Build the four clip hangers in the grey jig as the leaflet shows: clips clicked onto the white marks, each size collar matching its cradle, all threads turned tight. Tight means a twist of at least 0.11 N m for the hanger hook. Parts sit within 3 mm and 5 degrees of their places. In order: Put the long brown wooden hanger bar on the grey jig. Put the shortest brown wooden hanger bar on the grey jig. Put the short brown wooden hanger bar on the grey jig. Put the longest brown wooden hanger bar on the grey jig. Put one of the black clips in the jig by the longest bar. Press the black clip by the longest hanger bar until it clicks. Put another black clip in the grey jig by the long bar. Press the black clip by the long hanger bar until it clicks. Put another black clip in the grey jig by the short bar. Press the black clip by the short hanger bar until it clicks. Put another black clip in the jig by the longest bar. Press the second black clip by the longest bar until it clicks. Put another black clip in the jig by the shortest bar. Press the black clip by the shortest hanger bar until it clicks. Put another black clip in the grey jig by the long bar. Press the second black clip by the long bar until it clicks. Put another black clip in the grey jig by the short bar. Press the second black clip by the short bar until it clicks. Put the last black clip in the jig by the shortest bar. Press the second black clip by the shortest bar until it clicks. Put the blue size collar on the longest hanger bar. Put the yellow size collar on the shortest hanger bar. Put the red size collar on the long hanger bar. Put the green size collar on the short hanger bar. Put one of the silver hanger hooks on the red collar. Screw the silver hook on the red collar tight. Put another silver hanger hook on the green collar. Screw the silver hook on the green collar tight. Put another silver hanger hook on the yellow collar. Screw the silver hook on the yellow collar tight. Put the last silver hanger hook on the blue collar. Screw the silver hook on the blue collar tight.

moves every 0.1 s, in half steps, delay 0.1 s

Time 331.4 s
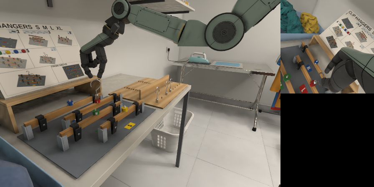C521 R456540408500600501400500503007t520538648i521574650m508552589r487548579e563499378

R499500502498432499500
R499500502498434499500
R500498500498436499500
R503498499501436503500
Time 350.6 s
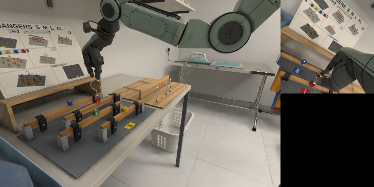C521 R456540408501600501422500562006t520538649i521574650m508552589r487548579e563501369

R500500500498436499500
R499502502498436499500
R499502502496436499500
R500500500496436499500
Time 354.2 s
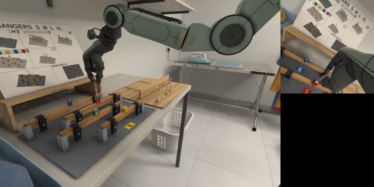C521 R456545408499600499423500563007t519538648i521575651m508552589r487548579e563501369

R500502500503546499500i499499500
R500504500503538499500
R500502500501536498500
R503504499501538498500i500499499
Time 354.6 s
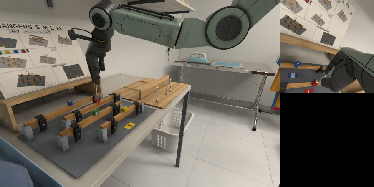C521 R455546408499600500457499590007t519538649i521575651m508552589r487548579e557497366

R500504500501538498500
R500504500501536498500i500499499
R500504500501536498500t503502500
R500502500500536500500
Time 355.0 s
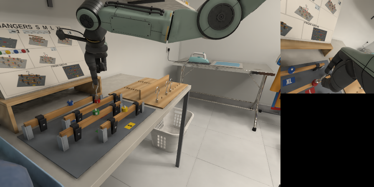C521 R456546408500600501484499599007t518538649i521575650m508552589r487548579e550491364

R500502500500534500500t504502500
R500504500501532498500t505503500
R500504500501528498500
R503504499500520500500t506504500i499498500
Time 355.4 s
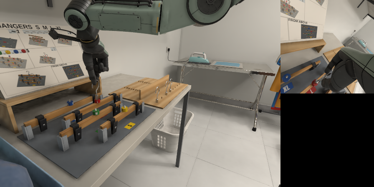C521 R456546408500600501510499599008t517537649i521575650m508552589r487548579e542482364

R502504501498510499500
Rt507504499
hold
Rt508505499i500497500
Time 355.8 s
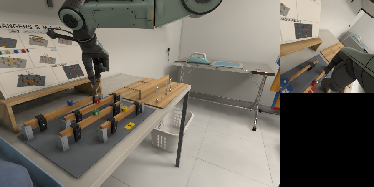C521 R456546408500600500519500598008t517537649i521575650m508552589r487548579e539477365

R500500500500500500500
Rt509506499i500497499
Rt508506499
hold
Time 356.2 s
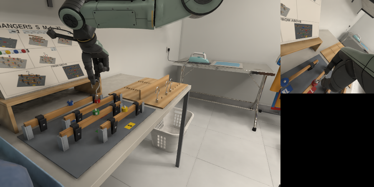C521 R456545408500600501519500598008t518537649i521575651m508552589r487548579e539478365

R500504500500496500500t508504499i499499499
R500504500500482500500t508501499i499503499
R500506500501466498500t508500499i499503499
R500504500500454500500t506499499i498503499
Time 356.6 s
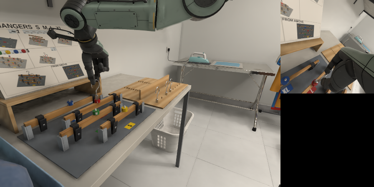C521 R456546408500600500512500599008t520537649i521576650m508552589r487548579e541481364

R500502500500448500500t504498500i499503500
R502500501500446500500t501498500
R499500502500454500500t496500500
R499500502499476502500t494504499i500496499m500500498r500500498
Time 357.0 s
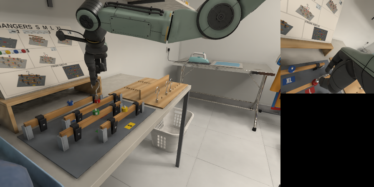C521 R456546408501600501475500597012t526535648i520579649m508552589r487548579e552493365

Rt495498501i500500501m500500501r500500501
Rt497500500i500499500m499500500r500500501
R500500500500500500500t499496501i500502501m500500501
hold
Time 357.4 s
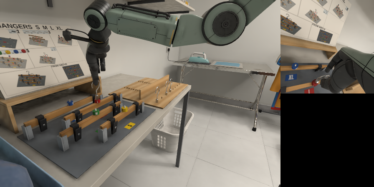C521 R456546408500600500465500594011t520535648i520579650m508552589r487548580e555495365

R502488501500494500500
R503458499500484500500
R513436506500480500500
R539428523499486502500
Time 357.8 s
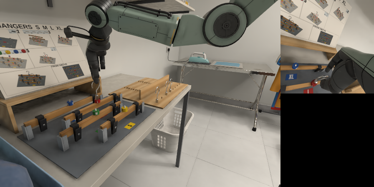C521 R456542408500600501459500591014t520533649i521580650m508552589r487548580e556496365

R567438540503500505500
R590464554506518513500
R603490560507530519500
R606502561508536521500
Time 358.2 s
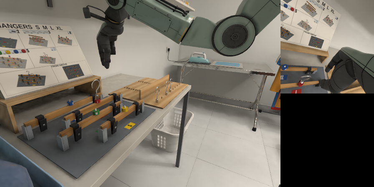C521 R469529416494600503459495591014t520533649i521580650m508552589r487548580e567503367

R606502561507538523500
R605502561507538525500
R606504563505538525500
R606504563503536524500
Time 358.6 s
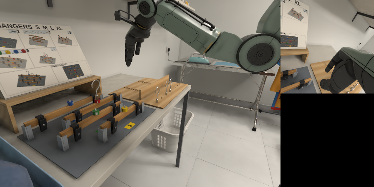C521 R491529429478597512487485598014t520533649i521580650m508552589r487548580e586513366

R606504563502536526500
R606504563502536528500
R605504561499536529500
R605504561497534530500
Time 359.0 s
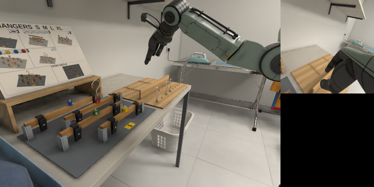C521 R511529442465592520513484598014t520533649i521580650m508552589r487548580e603518363

R605508561497532530500
R601524559497530528500
R592546554497526524500
R572574544497518516500
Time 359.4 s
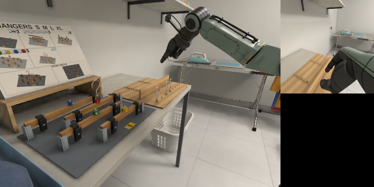C521 R536531457449581528541494591014t520533649i521580650m508552589r487548580e616520358

R551598531499510508500
R535612522501506504500
R525608514
R515588507
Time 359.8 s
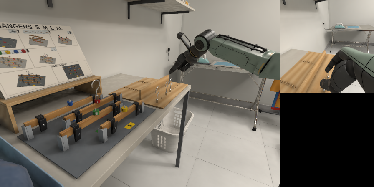C521 R548550465444576532549500587014t520533649i521580650m508552589r487548580e622521352

R506562502
R502532501
hold
hold
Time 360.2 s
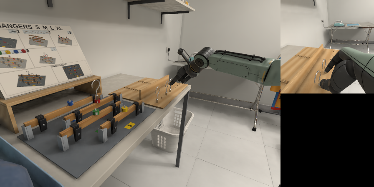C521 R550564466444576532550500587014t520533649i521580650m508552589r487548580e623521351

R491522503501502498500
R483542507
R482546511500502500500
R484540510
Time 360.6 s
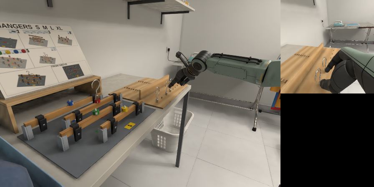C521 R549569466445577533551499586014t520533649i521580650m508552589r487548580e621521353

R485536508
R487534508
R487534506
R487532506
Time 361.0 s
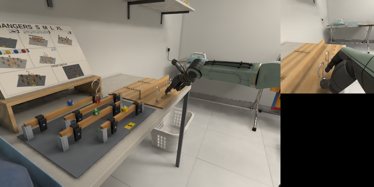C521 R545578469445577533551499586014t520533649i521580650m508552589r487548580e618520357

R492520504
hold
Rt499500500
hold
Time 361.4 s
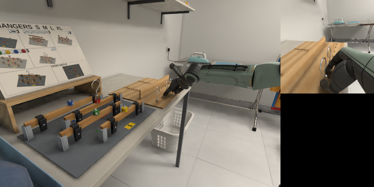C521 R544582470445576533551499586014t521533649i521580650m508552589r487548580e616520359

Rt498502500i500498500
Rt499505500i500495500
Ri500494500
Rt499505500i501494500
Rt499506500i501494500
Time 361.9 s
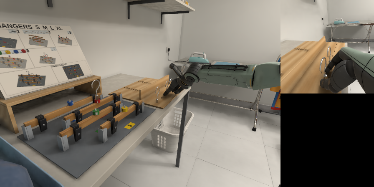C521 R544582469445576533551500586010t521535649i521575650m508552589r487548580e616520359

Ri501494500
Rt498507499i500494500
Rt498508499i500494500
Rt498505498i500497499
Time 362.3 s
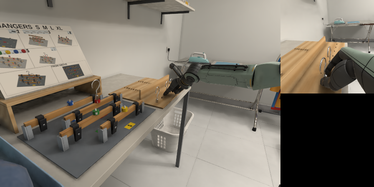C521 R544582469445576533551500586004t521538650i522569651m508552589r487548580e616520359

Rt499510497i501493497m500500498r500500498
Rt500514495i502488495m500499496r500500496
Rt500516495i502487495
R502500501m500500496r500500496
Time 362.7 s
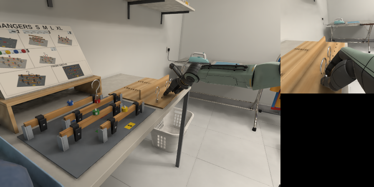C521 R543582469445576533551500586001t521539649i522567650m508552587r487548578e616520359

R499486502m500500496r500500497
R499470502t500512497i502489497m500500496r500500497
R500450500500502500500t500508498i501493498m500500496r500501497
R500444500t501507499i501494498m500500496r500501497
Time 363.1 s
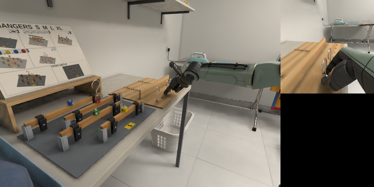C521 R543579470445577533551500586000t520540649i522568650m508552582r487548574e616520358

R498464499t501507498i501493497m500501497r500501497
Rt501509498i501491497m500501498r500501498
Rt501508498i501493498m500501498r500501498
Rt501507498m500501499r500501499
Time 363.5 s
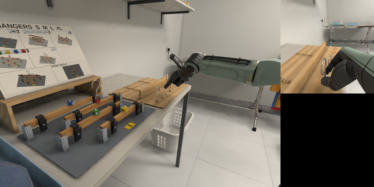C521 R543571470445577534552499585001t520540649i522568650m508553578r487550570e617520358

R500494500
R495468494m500500501r500500501
R488438486t502507498
R476414476499496497500
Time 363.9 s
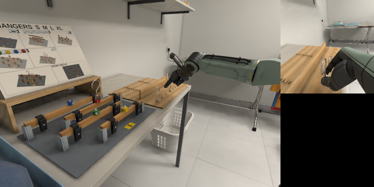C521 R543568469445577534552499585002t520540649i522568650m508554577r487551569e617520357

R465402464499492497500t502509498i502491497r500500499
R449414448497486495500t501510498i502490497m500500499r500501499
R435438433496478492500t501511497i502489496m500501498r500501498
R424464423497470491500t501512497i501488496
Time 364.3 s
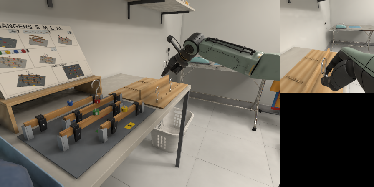C521 R536549461445578530547499588001t521540649i522568650m508553578r487551569e617520357

R419484418495466490500t502514496i502486495
R418496415494464492500
R419500413493462496500
R418500415495462496500
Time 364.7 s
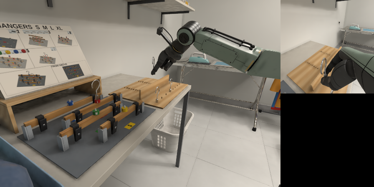C521 R521544445446582517529499596001t520541649i522568650m508554576r487552568e615520357

R418498415494462498500
R418500415494462500500
R418500415494462500500
R418500415493462502500
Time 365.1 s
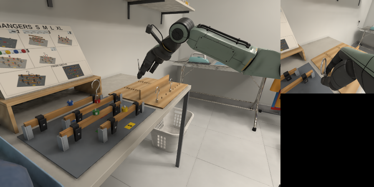C521 R501544423446584497498502600001t520541649i522568650m508554576r487552568e610520358

R420502414494462505500
R419500413494462506500
R418502415493464508500
R418502415493466510500
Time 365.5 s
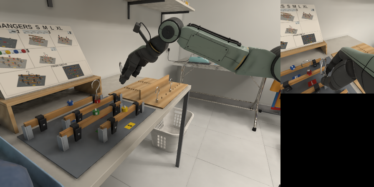C521 R483544404448583479470506595001t520541649i522568650m508554576r487552568e603519359

R422510416493468510500
R434536431496478507500
R450560446
R472564468
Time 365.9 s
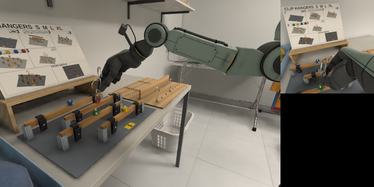C521 R466548386450579464450507586001t520541649i522568650m508554576r487552568e595517360

R489554488
R500534500499500502500
hold
Rt503512496i501489496
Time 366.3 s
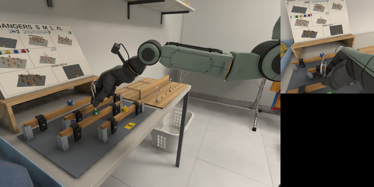C521 R462559382449578464449507586001t520541649i522568650m508554576r487552568e594517359

R500500500t503508498i501493498
Rt502506498i501494498r500500501
R500504500m500499501
R499506502502498501500m500499502r500499502
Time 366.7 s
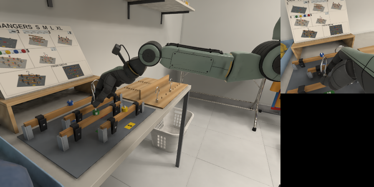C521 R462559382449578464449507586002t522540649i522568650m508554576r487552568e594517359

R499506502
R499506502502498501500
R499508502
R500510500
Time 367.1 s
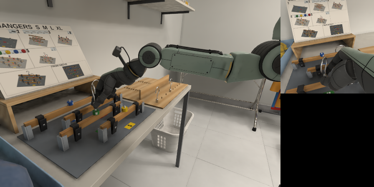C521 R462561382449578464448506585002t522540649i522568650m508553578r487551570e594517359

R500508500
R500506500
R500504500
hold
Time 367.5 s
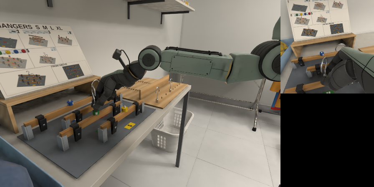C521 R462563382449578464448505585002t522540649i522568650m508553578r487551570e594517359

hold
R501500503
R501500504501500498500
R503500505
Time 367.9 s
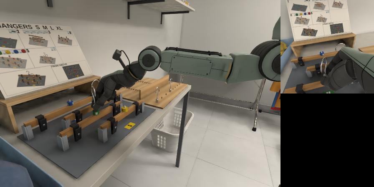C521 R462563382449578464448505585002t522540649i522568650m508553578r487551570e594517359

R503500503
R506500500t499508498i501493498
R507500498t499509498i501491497r500500499
R505500497t499510498i501490497m500500499r500501499
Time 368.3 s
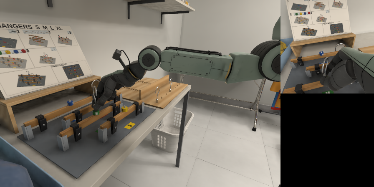C521 R463563382450579464448506585002t523540649i522568650m508553578r487551570e594517359

R501500498t499512497i501489497m500501498r500501498
R499500497t500513496i502488496
R497500497t501515495i502487495
R496500499t501513496i502489496
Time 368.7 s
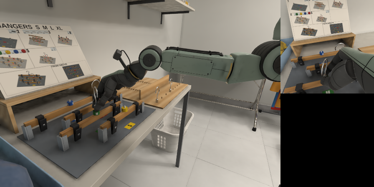C521 R463563382450579464448506585002t521540649i522567650m508554576r487552568e594517359

R496498501t501509498i501493498
R497498503t501506498i501494498
R498500506m500499501r500500501
R501500504m500499502r500499502
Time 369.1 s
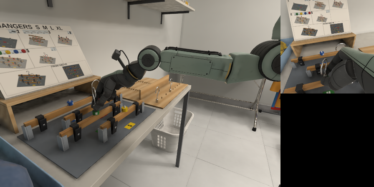C521 R462563382450579464448506585002t521540649i522568650m508554576r487552568e593517359

hold
R504500501
R504500499
hold
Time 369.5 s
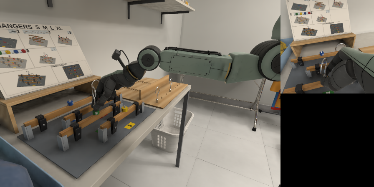C521 R462563382450579464448506585002t521539649i522567650m508553578r487551569e594517359

Rt500509498i501493498
Rt500508498i501494498
hold
Rt500510498i501492498
R502500501t500508498i501494498
R502502501
R501504503t500510497i501492497m500500499r500500499
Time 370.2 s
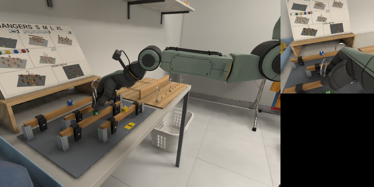C521 R462563382450579464448506585002t521539649i522567650m508553578r487551570e594517359

R501506503t500511497i501491497r500501499
Rt500512497i501490497m500501498
R502504501500500500500t501514496i502489496r500501499
R502500501t501515496i502488496
R502496501
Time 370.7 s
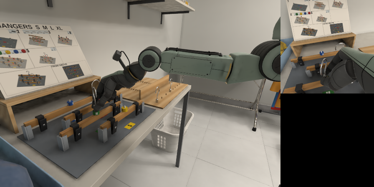C521 R462563382450579464448505585002t522539649i522566650m508554576r487552568e594517359

R502492501
R501490503
Rt501512497i502489496
Rt500508498i501493498
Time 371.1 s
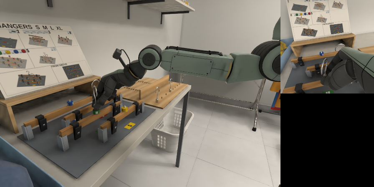C521 R463562382450579464448505585002t521540649i522567650m508554576r487552568e594517359

Rt500507498i501494498m500499501
Rr500499501
Rm500499502
R500500500t500504499i500497499m500500501
R500504500t500501500i500499500m500501499r500501499
R500506500t500499500i500501500
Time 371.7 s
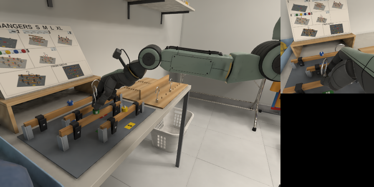C521 R462562382450579464448505585003t521539649i522568650m508553578r487551569e594517359

R500504500
Rt500499500i500501500
Ri500501500
Rt500496500i499504500
Rt500494499i499509499m500498505r500498505
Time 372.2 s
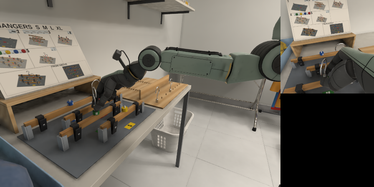C521 R462563382450579464448505585006t521537650i522569650m508554577r487552568e594517359

Rt499495499i499509500m500500505r500497508
Rt499498499m500499508r500497508
Rt499501500m499500505r500499506
R504490501t499506500i500496500m499499507r500500505
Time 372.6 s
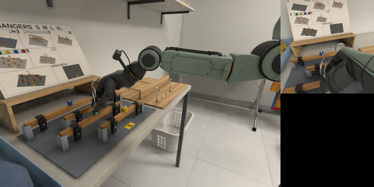C521 R462563382450579464448505585015t521532649i521578650m508553582r487549575e594517359

R511470506t499504499i500496499r500500503
R519446514t500507498i501492498m500500501r500500499
R527424519t500501500i500498500m500500501r500499500
R524406516502496501500i500499500r500500501
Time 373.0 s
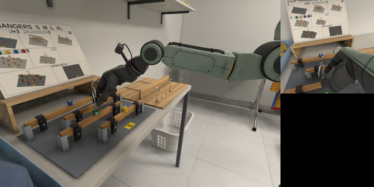C521 R464558383450579464448505585008t520537648i521575650m508552589r487549580e596517359

R512392510507494498500t500504499i500496499m500500499r500500499
R498402499514484494500t500499500i500501500m500500501r500500501
R488440490530468491500t500499500i500501500m500500501
R483474488540456486500t500503500i500498500m500500499r500500499
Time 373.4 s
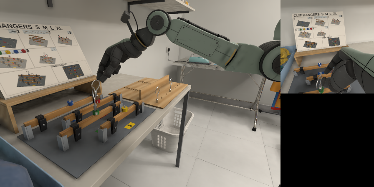C521 R468535386453581466443501582003t520540647i521571649m508552588r487548579e594517360

R483490488543450482500t501509498i501492498m500500496r500500496
R483494488540448481500t501511497i502490497
R483496488536448480500t499496501i499505501m500500502r500500502
R485498489532448479500m500500503
